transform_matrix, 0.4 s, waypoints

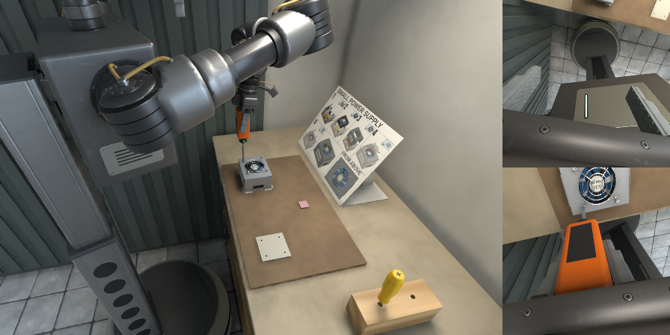R 417 18 235, -16 5 -99, -32 -95 0, 42. L 268 59 593, 0 0 -100, -35 -94 0, 110. Base. Camera 1 -700 703, 42 66 -62, 85 -53 1
right matrix: 0.932 -0.325 -0.161 0.417 -0.321 -0.946 0.053 0.018 -0.170 0.002 -0.985 0.235; gripper: 0.042
left matrix: 0.936 -0.352 -0.002 0.268 -0.352 -0.936 0.003 0.059 -0.003 -0.002 -1.000 0.593; gripper: 0.110
base: 0.000 0.000 0.000

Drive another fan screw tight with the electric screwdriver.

right matrix: 0.930 -0.329 -0.162 0.418 -0.324 -0.944 0.059 0.018 -0.172 -0.002 -0.985 0.232; gripper: 0.030
left matrix: 0.936 -0.352 -0.003 0.270 -0.352 -0.936 0.003 0.059 -0.004 -0.002 -1.000 0.592
